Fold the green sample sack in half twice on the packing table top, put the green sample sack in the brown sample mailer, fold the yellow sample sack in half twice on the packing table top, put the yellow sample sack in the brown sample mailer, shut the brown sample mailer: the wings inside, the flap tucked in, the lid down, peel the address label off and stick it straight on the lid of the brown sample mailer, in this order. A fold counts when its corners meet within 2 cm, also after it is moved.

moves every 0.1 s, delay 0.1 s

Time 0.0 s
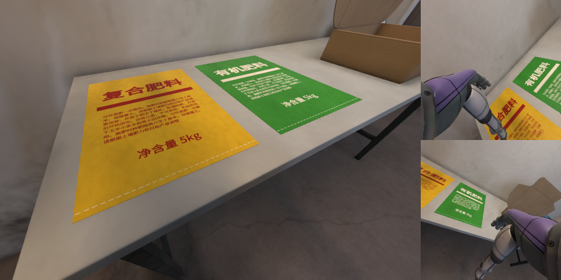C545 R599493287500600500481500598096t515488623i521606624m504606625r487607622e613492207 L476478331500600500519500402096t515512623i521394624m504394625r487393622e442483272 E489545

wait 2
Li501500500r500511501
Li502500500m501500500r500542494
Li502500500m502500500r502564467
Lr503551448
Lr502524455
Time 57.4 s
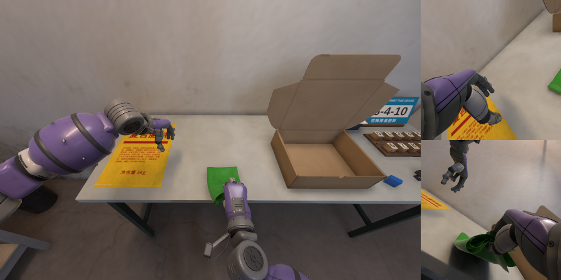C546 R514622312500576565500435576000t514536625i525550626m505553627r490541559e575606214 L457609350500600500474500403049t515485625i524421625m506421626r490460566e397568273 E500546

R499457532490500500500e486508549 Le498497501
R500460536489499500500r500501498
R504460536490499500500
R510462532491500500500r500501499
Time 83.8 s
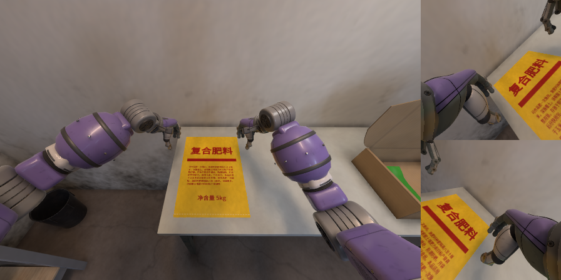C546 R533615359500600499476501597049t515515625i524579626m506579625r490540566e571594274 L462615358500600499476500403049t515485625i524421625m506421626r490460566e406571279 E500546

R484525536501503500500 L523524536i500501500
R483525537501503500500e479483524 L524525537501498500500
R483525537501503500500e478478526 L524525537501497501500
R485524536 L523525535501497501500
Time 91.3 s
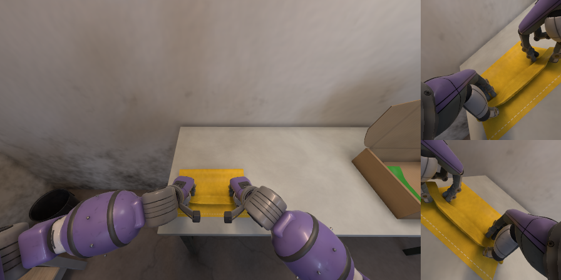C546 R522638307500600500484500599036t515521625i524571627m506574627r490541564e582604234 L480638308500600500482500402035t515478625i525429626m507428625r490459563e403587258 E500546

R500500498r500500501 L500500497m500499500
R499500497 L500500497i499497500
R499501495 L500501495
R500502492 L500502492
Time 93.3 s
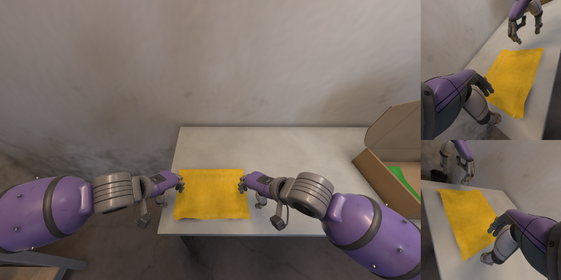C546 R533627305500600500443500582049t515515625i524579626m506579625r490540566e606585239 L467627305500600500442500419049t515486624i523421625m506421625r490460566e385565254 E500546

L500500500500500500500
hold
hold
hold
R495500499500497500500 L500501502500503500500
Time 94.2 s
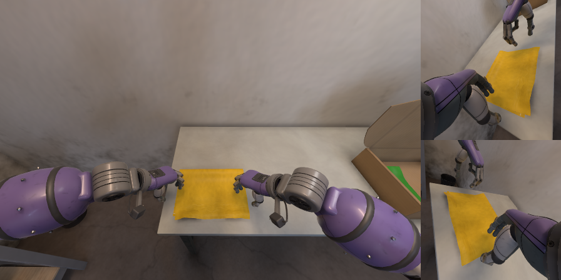C546 R528627305500600500433500575049t515515625i524579626m506579625r490540566e605586242 L465627309500600500432500427049t515486624i523421625m506421625r490460566e385563256 E500546

R472501497500485500500 L497501519500517500500e503490516
R472501497500485500500 L497501519500517500500
R472501496500484500500 L497500519500518500500
R471500496500484500500 L496501518500518500500
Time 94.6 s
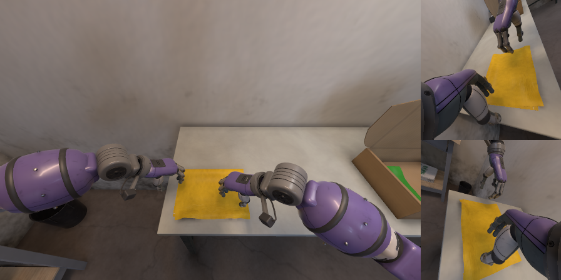C546 R517627303500600500418500558049t515515625i524579626m506579625r490540566e599590249 L464627317500600500415500447049t515486624i523421625m506421625r490460566e386559262 E500546

R471502497500485500500 L497502517500518500500
R466504499500484501500 L501503516500517500500
R462505501500484501500 L506504513500516499500
R456507502500483501500 L510507509500516499500
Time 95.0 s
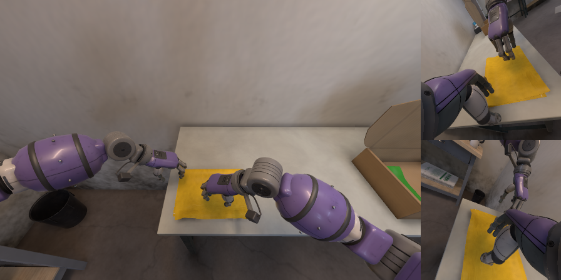C546 R503628302500600500407500537049t515515625i524579626m506579625r490540566e590593257 L464628324500600500405500469049t515486624i523421625m506421625r490460566e390559268 E500546

R452509503500483500500 L513509508500515499500
R450510504500483500500 L514510507500514499500
R452510505500484501500 L514510506501513499500
R460512504500487501500 L512512505501511500500
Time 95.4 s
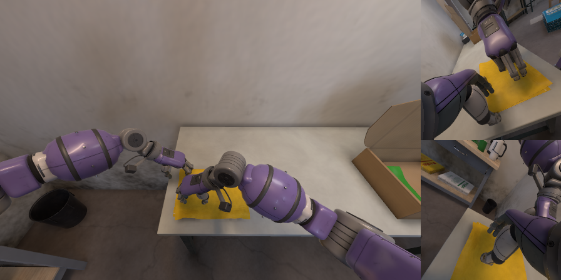C546 R483632304500600500401500513049t515515625i524579626m506579625r490540566e574596268 L469632328502600500400502491049t515486624i523421625m506421625r490460566e396564275 E500546

R471513502500491501500 L508514503500508500500
R484515501501495501500 L505516501500504500500
R494516500 L502517501
R500514500 L500514500
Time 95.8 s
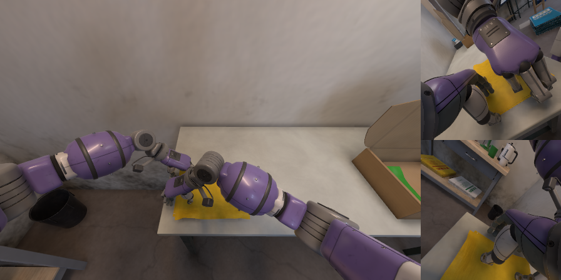C546 R472638304499600500400499501049t515515625i524579626m506579625r490540566e562596273 L472638329502600500400502501049t515486624i523421625m506421625r490460566e402568278 E500546

R501509500500500500500 L500509500500500500500e503501501
R500505500
hold
hold
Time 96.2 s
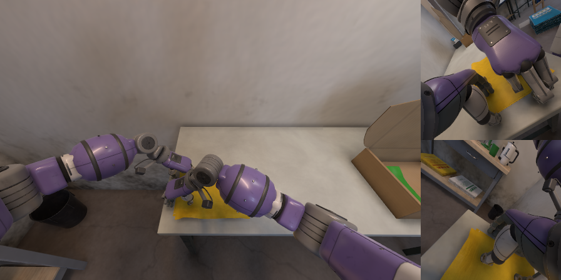C546 R472641305499600501400499501050t515514625i524579626m506579625r490540566e561597273 L472641329502600500400502501049t515486624i523421625m506421625r490460566e404569279 E500546

hold
Rt500501499 L501503500t500494500i500505500m500504500
L502503500
R501504500 L503503500t500494500m500504500
Rt500502500 L503503500t500494500i500505500m500504500
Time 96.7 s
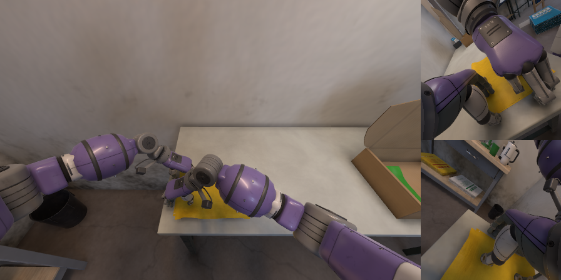C546 R472641305500600501400500501050t515514624i524579626m506579625r490540566e561597273 L473641329502600500400502501046t515485625i524424625m506424625r490460566e404569279 E500546

Ri500500499 L503503500500500501500i500505500m500504500
L503503500m500504500
L503503500t500494499i500505500m500504500
Rt500502501 L503503500500500501500t500495499i500504500m500504500
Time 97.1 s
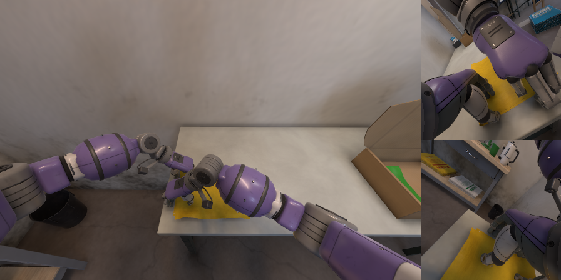C546 R472641305500600501400500501050t515514624i524579625m506579625r490540566e561597273 L474641329501600500400501501037t515481625i524429625m506429625r490460566e405569280 E500546

L503503500t500495500i500504501m500504501
Rt500503501 L502503500t500496500i500504500m500504500
L502503500t500497500i500504500m500504500
L502503500t500496500i500505500m500505500
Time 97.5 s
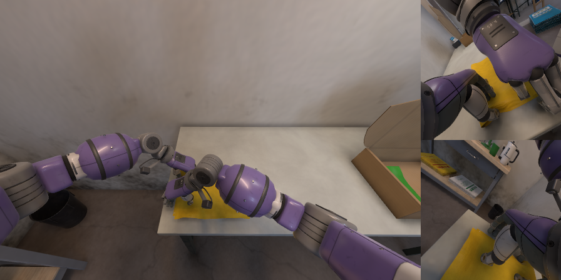C546 R472641305500600501400500501049t515514624i524579625m506579625r490540566e561597273 L476641329501600500400501501026t515476624i524435625m506435625r490460566e406569281 E500546

L502503500t500496500
L502503500t500496500i500503500m500504500
L502503500t499495500i500504500m500504500
L503503500t499495500m500504500
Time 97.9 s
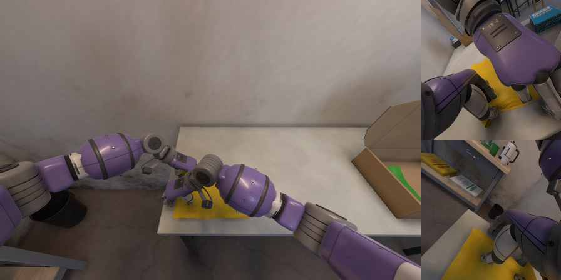C546 R472641305500600501400500501049t515515625i524579625m506579625r490540566e561597273 L477641329501600500400501501017t516472624i523441625m506440625r490460566e406570281 E500546

L503503500t500495500i500503501m500504501
L503503500t500495500i500503501m500504501
L502503500t500494500i500503501m500504501
L501503500t500494500i501504500m500505500
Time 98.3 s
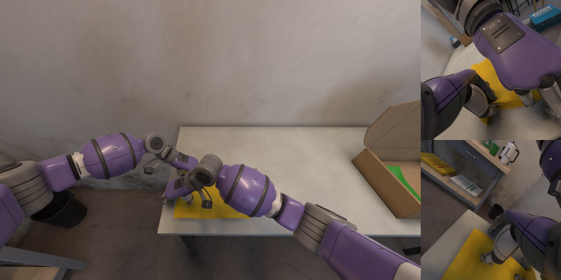C546 R472641305500600501400500501049t515515625i524579625m506579625r490540566e561597273 L479641329500600500400500501006t515467625i523447625m506446625r490460566e407570282 E500546

Rt501503499 L502500499t500493500i501504500m500505500
L504496499t500497499i500505499m500506500
L508489498t500491497i499503499m500503498
L511483498t501483495i497507497m499507496r500499498
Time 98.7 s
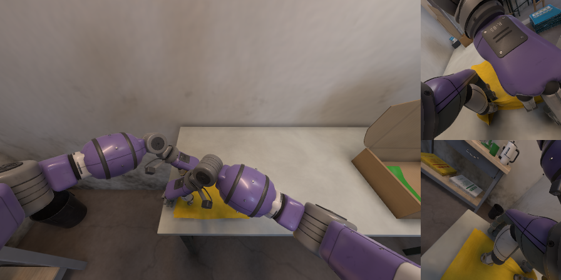C546 R472641305500600501400500501049t515515624i524579625m506579625r490540566e561597273 L480640329500600500400500501001t515465626i525449626m507449627r490460566e407569282 E500546

Rt500503500 L510484498t502476492i497509496m499509494r500500497
L506489499
L503494500r500500497
Lr500500497
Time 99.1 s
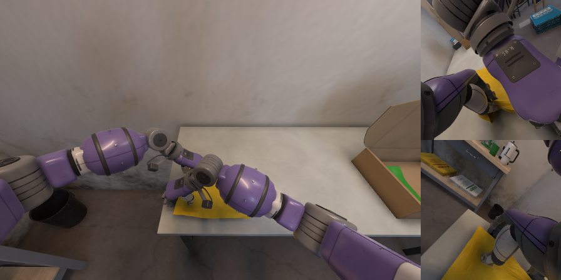C546 R472641305500600501400500501049t515515624i524579625m506579625r490540566e561597273 L484634328500600500400500501000t515464625i524449626m508449626r490460563e407567283 E500546

Rt500503501
Lr500500497
hold
Rt501503500 Lr500499497
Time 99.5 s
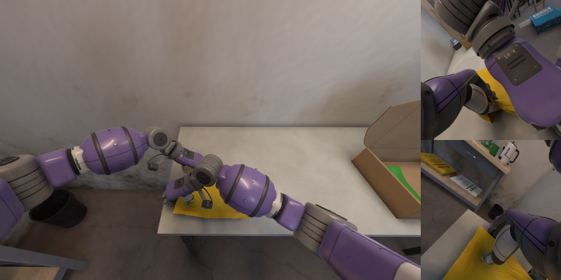C546 R472641305500600501400500501049t514515624i524579625m506579625r490540566e561597273 L484634328500600500400500501000t516464625i525449626m508449626r490460560e407567283 E500546

Rt501505500i500497500m500497500
R502504500t501506500i500496501m500495501 Lr500499498
R503504500i500496501 Lr500499499
R504504499i500496500m500495500 Lr500499499
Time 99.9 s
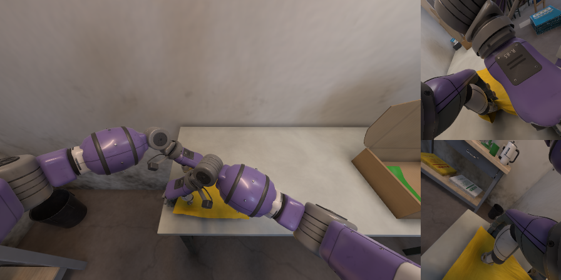C546 R472641305500600501400500501045t515516625i524576625m506576625r490540566e561597273 L484634328500600500400500501000t516464625i525449626m508449626r490459557e407567283 E500546

R504505499499500502500t500505500i500494500m500494500 Lr500499499
R504505499t500505500i500494500m500494500 Lr500499499
R505505500i500495500m500494500
R505505500500500501500t501505500i500494500m500494500
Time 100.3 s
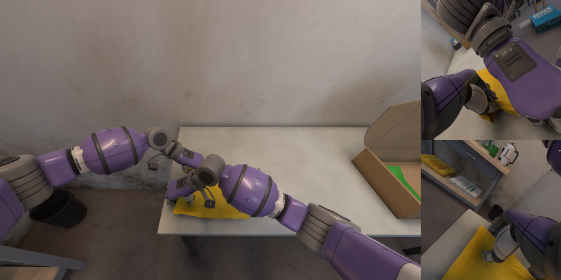C546 R473641305499600500400499501034t514520624i524570626m506569626r490540566e562597272 L484634328500600500400500501000t516464625i525449626m508449626r490457556e407567283 E500546

R504505500t501504500i500494500m500494500
R504505499t500504500i500494500m500494500
R504505499499500502500t500504500i500494499m500494499
R505505499t500504500i500494499m500494499
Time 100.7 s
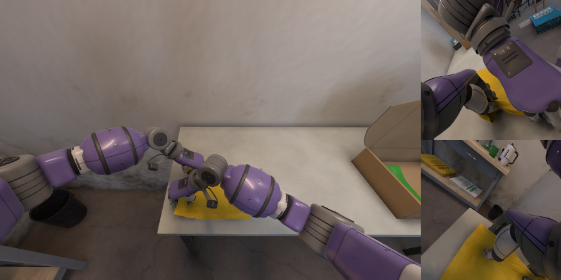C546 R475641305498600501400498500022t515525624i524563626m506562626r490540566e564597272 L484634328500600500400500501000t516464625i525449626m508449626r490457555e407567283 E500546

R505505500t501504500i500495500m500494500
R504505500500500501500t501504500i500496500m500495500
R504505500i500496500m500495500
R504505499500500501500t500503500i500495500m500494499
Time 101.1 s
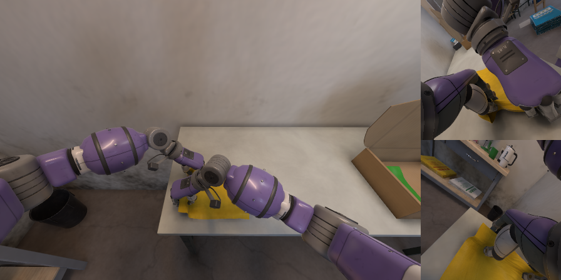C546 R476641305497600500400497500012t515530624i524557625m506556626r490540566e565597271 L484634328500600500400500501000t516464625i525449626m508449626r490457555e407567283 E500546

R504505499t500503501i500495500m500493499
R504505499499501501500i500495500m500492499
R504505499t500498500i499494499m500498498
Rt499497500i499494499
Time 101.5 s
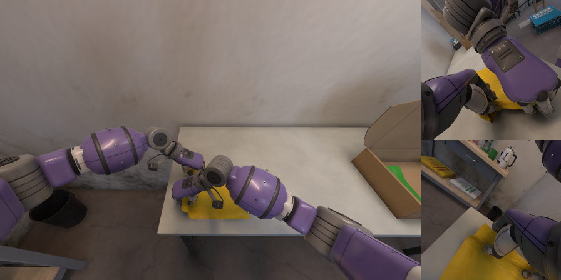C546 R477641305495600501400495501005t516533624i524552626m506554627r490540566e567597270 L484634328500600500400500501000t516464625i525449626m508449626r490457555e407567283 E500546

R503504499t500505499i499497499m500494497
R506497499500500498500t501512498i498495498m499490497r500500497 L501499501
R512489499500500497500t501518495i497493496m499488495 L503498501
R519477499500500497500r500500497 L508492502
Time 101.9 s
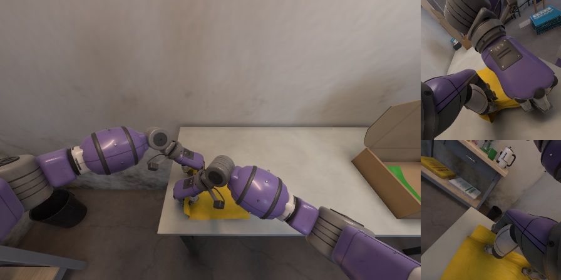C546 R478640305496600500400496501001t515534624i524550626m507550625r490540565e568597270 L484634328500600500400500501000t516464625i525449626m508449626r490457555e408567283 E500546

R526469499500500497500t501517494i498491496m499491495r500500497 L515487502e507493509
R533468500 L525482502e512491513
R535474500r500500497 L531481501
R530483500r500501497 L527485500
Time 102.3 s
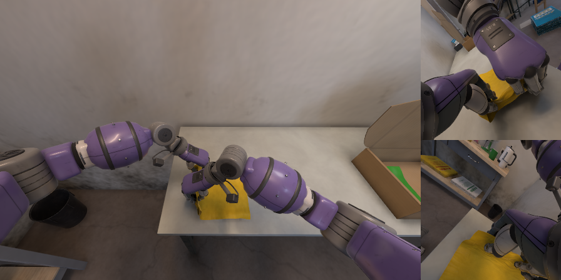C546 R489629305500600501400500501000t516536624i525551625m507550626r490540561e577593271 L490628329500600500400500501000t516464625i525449626m508449626r490457555e411565287 E500546

R520491499 L519491500
R510496499r500501497 L509496500
hold
Rr500501498
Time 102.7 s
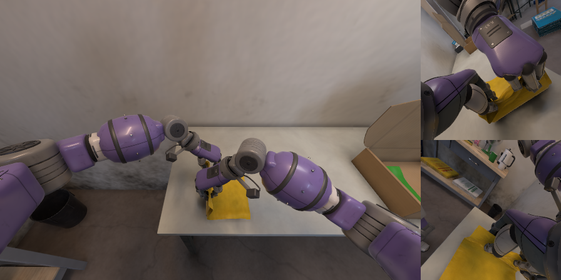C546 R498624305500600501400500501000t516535624i525551625m507550626r490541558e584589270 L499624329500600500400500501000t516464625i525449626m508449626r490457555e415564290 E500546

hold
R501501499r500501499 L502501500
R508502499 L508502499
R516504497500499500500 L516504498
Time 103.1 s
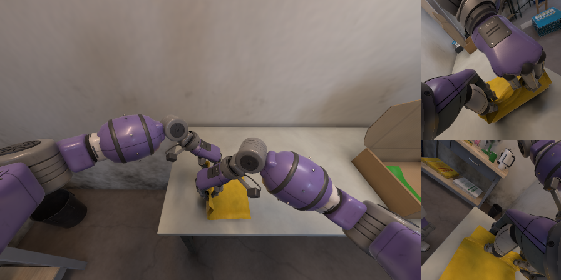C546 R498624305500600500400500501000t516535624i525551625m507550626r490542556e585589270 L499624329500600500400500501000t516464625i525449626m508449626r490457555e415564290 E500546

R528509496 L526509497500499500500
R536515495499499500500 L533515496500498500500
R537522496499499500500 L535522495
R532525496500499500500 L530525497
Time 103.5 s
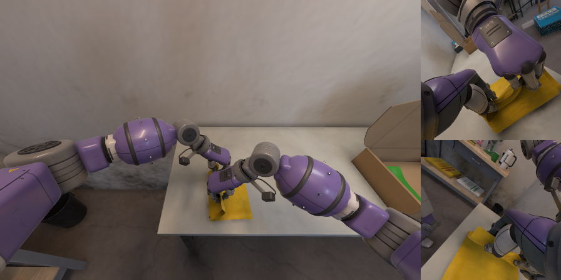C546 R509628303500600500400500500000t516535624i525551625m507550626r490543556e593587264 L509628328500600500400500499000t516464625i525449626m508449626r490457555e423567293 E500546

R523522498 L521523498e522509503
R514516500 L513515500
R506508500 L506508501
L502503500
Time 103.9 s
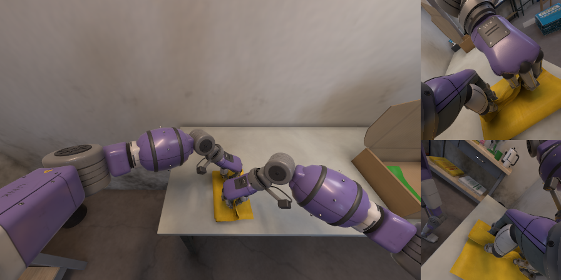C546 R519636303500600500400500499000t516535624i525551625m507550626r490543556e599585258 L519636327500600500400500499000t516464625i525449626m508449626r490457555e432571294 E500546

hold
hold
hold
hold
R502500500 L501500500
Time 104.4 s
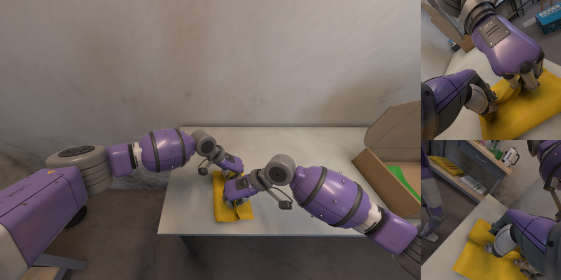C546 R520637302500600500400500499000t516535624i525551625m507550626r490543556e599585258 L519637327500600500400500499000t516464625i525449626m508449626r490457555e433571294 E500546

R504500500 L504500500
R507500500 L507500501
R510500500 L510500501
R509500500 L509500500
